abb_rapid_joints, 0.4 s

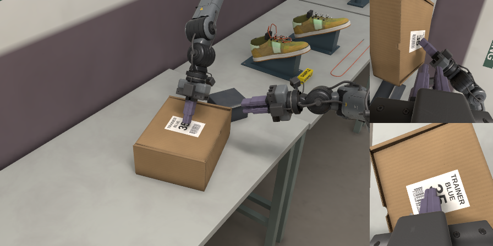R joints 60 14 -108 77 -27 -17 77, 455 67 145, 20 46 -87, 90 -44 -3, 0. L joints 1 46 -95 114 70 -9 111, 279 126 240, 90 -31 -31, 30 -10 95, 13. Torso joints 652. Base. Camera 437 1156 930, 2 -81 -59, -100 -2 0
T_ROB_R: MoveAbsJ [60.0,14.3,-108.4,77.1,-26.6,-16.8,76.8], vmax, fine, tool0;
T_ROB_R: g_MoveTo 0.0;
T_ROB_L: MoveAbsJ [0.6,45.8,-94.5,113.5,69.9,-8.9,111.0], vmax, fine, tool0;
T_ROB_L: g_MoveTo 13.3;
Set_torso [651.6];
Set_base [0.0,0.0,0.0];

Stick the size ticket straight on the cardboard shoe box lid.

T_ROB_R: MoveAbsJ [57.8,14.3,-108.4,79.7,-26.1,-18.9,76.7], vmax, fine, tool0;
T_ROB_R: g_MoveTo 0.1;
T_ROB_L: MoveAbsJ [0.6,45.8,-94.5,113.4,69.9,-8.8,111.2], vmax, fine, tool0;
Set_base [0.0,-0.1,0.0];
